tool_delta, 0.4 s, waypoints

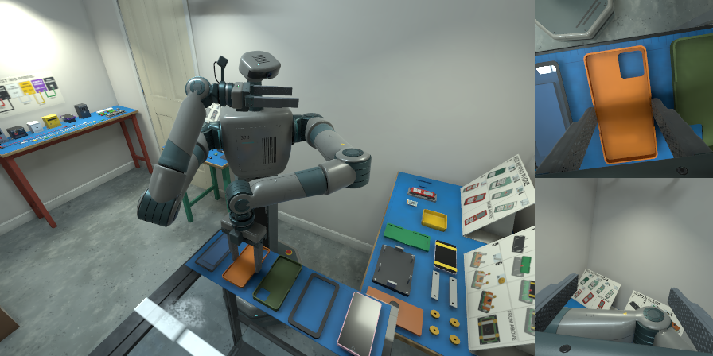R 63 206 740, 100 7 4, 4 -4 -100, 128. L -81 662 526, 0 100 0, 86 0 -52, 78. Base. Camera 688, -1 55 84, 100 2 0

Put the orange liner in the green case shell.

R500500499500500500500 L500500470499500488497 B500500500
